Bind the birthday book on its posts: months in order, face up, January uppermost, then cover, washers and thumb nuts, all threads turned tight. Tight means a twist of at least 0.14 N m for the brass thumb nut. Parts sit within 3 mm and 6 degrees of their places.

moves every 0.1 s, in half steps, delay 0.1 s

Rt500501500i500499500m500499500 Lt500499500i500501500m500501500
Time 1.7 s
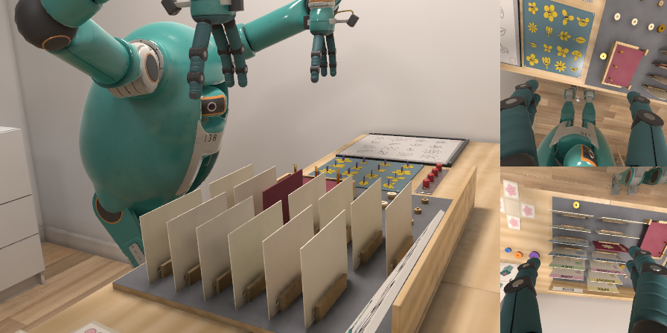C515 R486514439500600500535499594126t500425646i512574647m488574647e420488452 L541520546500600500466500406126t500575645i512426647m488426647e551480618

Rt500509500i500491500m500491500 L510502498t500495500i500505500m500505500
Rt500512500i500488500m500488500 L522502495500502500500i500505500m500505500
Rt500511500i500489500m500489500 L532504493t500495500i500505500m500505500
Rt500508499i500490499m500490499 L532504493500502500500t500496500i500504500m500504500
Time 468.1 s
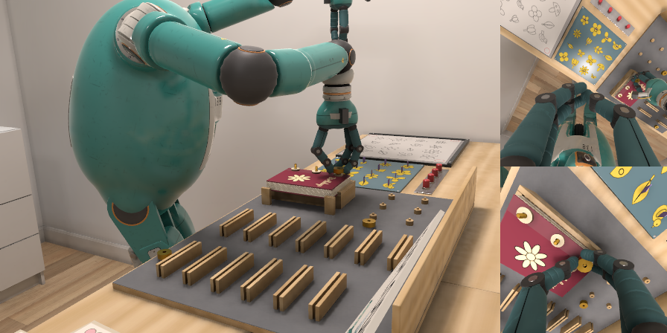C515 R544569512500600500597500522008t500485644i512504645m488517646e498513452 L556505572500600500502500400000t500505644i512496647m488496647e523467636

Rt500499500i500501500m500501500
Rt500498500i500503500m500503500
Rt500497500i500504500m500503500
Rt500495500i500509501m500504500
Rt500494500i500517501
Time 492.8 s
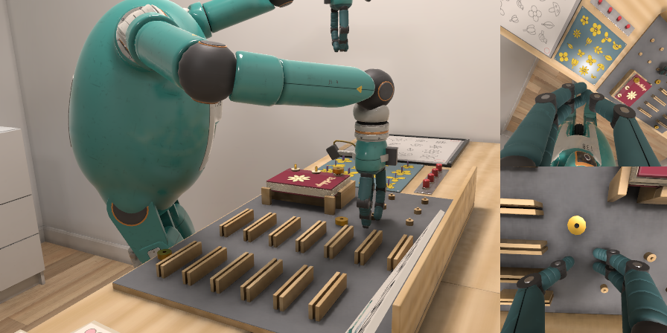C515 R552581468500600500544500590027t500477645i512522647m488521646e483511442 L556505572500600500502500400000t500505644i512496647m488496647e524467636

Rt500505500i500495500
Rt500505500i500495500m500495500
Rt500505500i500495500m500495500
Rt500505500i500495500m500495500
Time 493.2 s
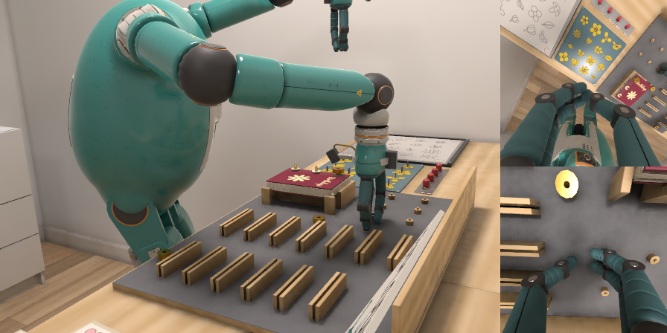C515 R552583468500600500543500590017t500483645i512517647m488516647e483511442 L556505572500600500502500400000t500505644i512496647m488496647e523467636

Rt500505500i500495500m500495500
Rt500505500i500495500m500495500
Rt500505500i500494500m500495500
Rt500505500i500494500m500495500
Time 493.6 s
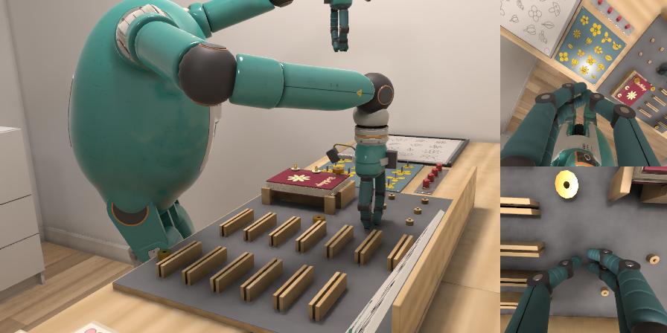C515 R552583468500600500543500590005t500489645i512512647m488511647e483511442 L556505572500600500502500400000t500505644i512496647m488496647e524467636

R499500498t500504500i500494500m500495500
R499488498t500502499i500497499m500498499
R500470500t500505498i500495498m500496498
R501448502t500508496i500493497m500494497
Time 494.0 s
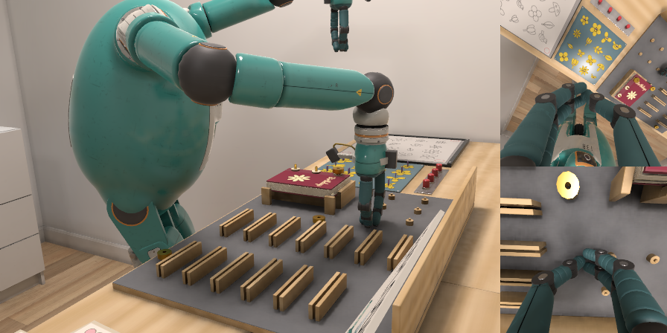C515 R552582467500600500544500590000t500494645i512506647m488506647e483511442 L556506572500600500502500400000t500505644i512496647m488496647e524467636

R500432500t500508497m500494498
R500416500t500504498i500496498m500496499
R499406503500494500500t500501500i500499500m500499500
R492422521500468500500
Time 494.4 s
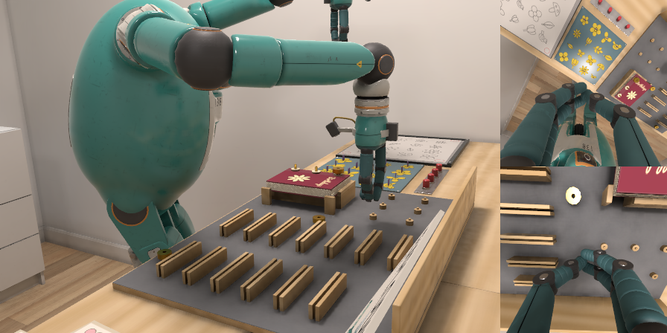C515 R552567467500600500543500590000t500496644i512504646m488504646e482504440 L556505572500600500502500400000t500505644i512496647m488496647e523467636

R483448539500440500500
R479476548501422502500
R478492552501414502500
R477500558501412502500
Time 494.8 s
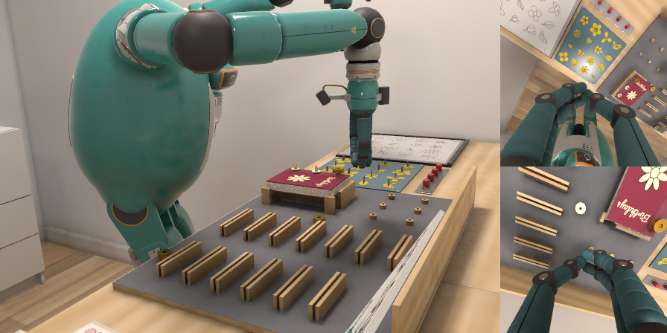C515 R549555475500600500505500600000t500495645i512505647m488505646e483499440 L556505572500600500502500400000t500505644i512496647m488496647e523467636

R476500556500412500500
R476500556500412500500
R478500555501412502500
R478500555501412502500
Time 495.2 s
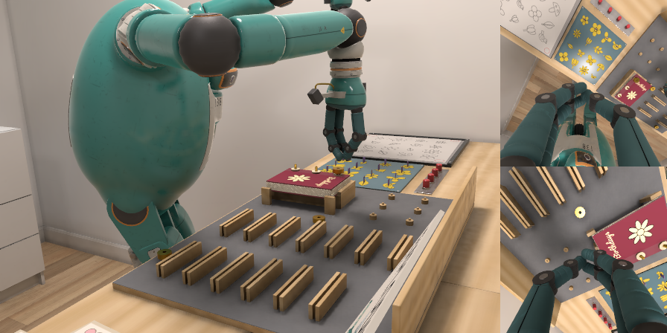C515 R543555487500600500441501581000t500495645i512505647m488505646e485501441 L556505572500600500502500400000t500505644i512496647m488496647e524467636

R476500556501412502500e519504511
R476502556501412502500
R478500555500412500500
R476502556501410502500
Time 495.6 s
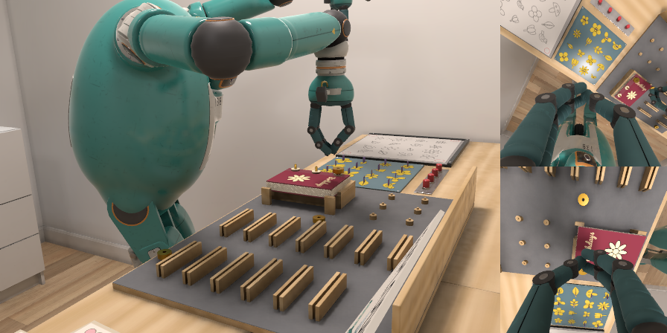C515 R538554500500600500404500527000t500495645i512505647m488505646e489502444 L556505572500600500502500400000t500505644i512496647m488496647e523467636

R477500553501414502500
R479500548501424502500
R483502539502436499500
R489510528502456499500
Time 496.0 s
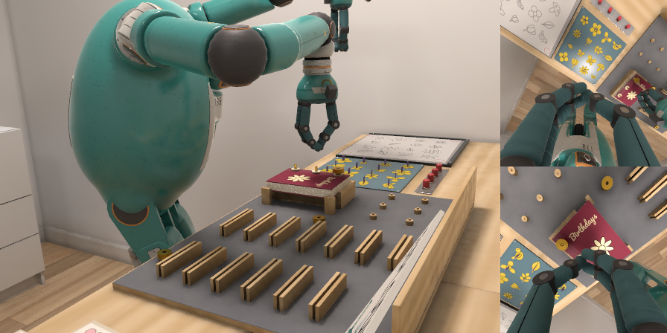C515 R533555511500600499407500464000t500495645i512505647m488505646e495505448 L556505572500600500502500400000t500505644i512496647m488496647e523467636

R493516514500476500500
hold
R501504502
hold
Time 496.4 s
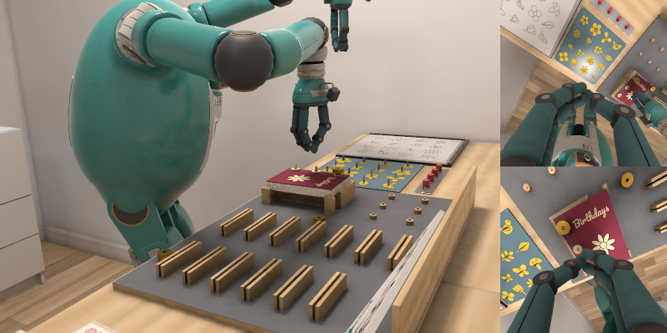C515 R531557515500600500418500443000t500495645i512505647m488505646e497507450 L556505572500600500502500400000t500505644i512496647m488496647e523467636

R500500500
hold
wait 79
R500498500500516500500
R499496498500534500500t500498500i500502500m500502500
